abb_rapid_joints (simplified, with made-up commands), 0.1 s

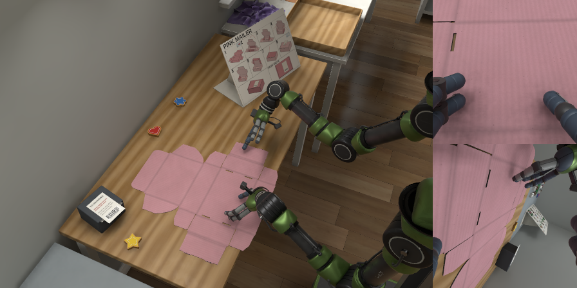R joints 18 29 78 33 -98 -113, 647 -216 871, 4 93 -37, -39 36 85, 126, tips 0 -75 146, 12 74 147, -12 74 147. L joints -17 3 110 30 -69 86, 597 38 809, 67 0 -74, -7 -100 -7, 79, tips 0 49 146, 12 -48 147, -12 -48 147. Torso joints 516. Base. Camera 291 892 2156, 27 -61 -75, -91 -41 0
T_ROB_R: MoveAbsJ [18.5,29.4,78.1,33.2,-97.8,-112.8], v10, fine, tool0;
T_ROB_R: g_MoveTo 126.1;
T_ROB_R: Set_thumb [0.0,-74.9,145.6];
T_ROB_R: Set_index [11.5,73.7,146.7];
T_ROB_R: Set_middle [-11.5,73.7,146.7];
T_ROB_L: MoveAbsJ [-16.9,2.6,109.9,30.4,-69.2,86.4], v10, fine, tool0;
T_ROB_L: g_MoveTo 79.5;
T_ROB_L: Set_thumb [0.0,48.6,145.9];
T_ROB_L: Set_index [11.5,-48.0,146.7];
T_ROB_L: Set_middle [-11.5,-48.0,146.7];
Set_torso [515.7];
Set_base [0.0,0.0,0.0];

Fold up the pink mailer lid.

T_ROB_R: MoveAbsJ [18.5,29.4,74.8,32.9,-95.1,-114.6], v150, fine, tool0;
T_ROB_R: Set_index [11.5,73.6,146.8];
T_ROB_R: Set_middle [-11.5,73.6,146.8];
T_ROB_L: MoveAbsJ [-16.8,2.2,107.9,31.0,-67.2,84.9], v80, fine, tool0;
T_ROB_L: g_MoveTo 79.9;
T_ROB_L: Set_thumb [0.0,48.9,145.9];
T_ROB_L: Set_index [11.5,-48.3,146.7];
T_ROB_L: Set_middle [-11.5,-48.3,146.7];
Set_base [0.1,0.2,0.0];
